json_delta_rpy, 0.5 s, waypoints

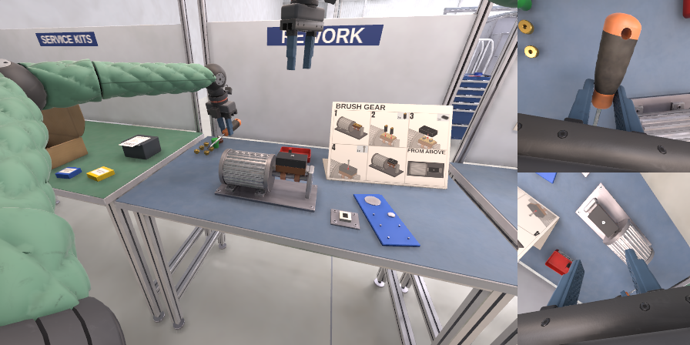R 727 333 410, 0 0 -100, -97 22 0, 55. L 780 650 155, 22 -1 -98, 2 -100 2, 27. Base. Camera 137 59 448, 72 49 -49, 56 -83 0

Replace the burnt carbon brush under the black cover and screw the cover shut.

{"right": {"position": {"x": 0.2, "y": -0.2, "z": 0.0}}, "left": {"position": {"x": 9.0, "y": 26.7, "z": -99.2}, "rotation": {"roll": 0.5, "pitch": 11.2, "yaw": 6.0}, "grip": 0.00}, "base": {"forward": 0.1, "left": 0.0, "turn_left": 0.0}}
